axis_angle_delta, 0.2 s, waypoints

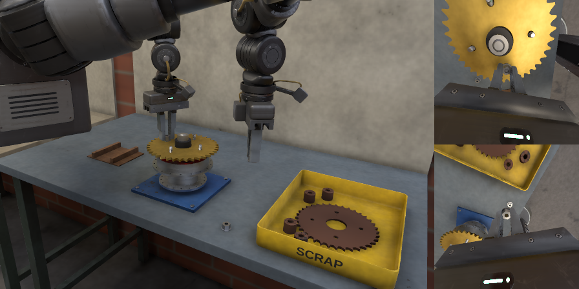R 428 -285 183, 0 0 -100, -51 -86 0, 16. L 386 11 144, 0 0 -100, -100 4 0, 16. Base. Camera -54 -786 471, 57 74 -36, 80 -60 3

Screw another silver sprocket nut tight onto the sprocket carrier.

right position: 0.0 0.0 0.0; rotation: 0.06 0.03 -1.00 0.4; gripper: 0.0
left position: 0.0 0.0 0.1; rotation: 0.00 0.00 -1.00 30.0; gripper: 0.0
base: 0.0 0.0 0.0
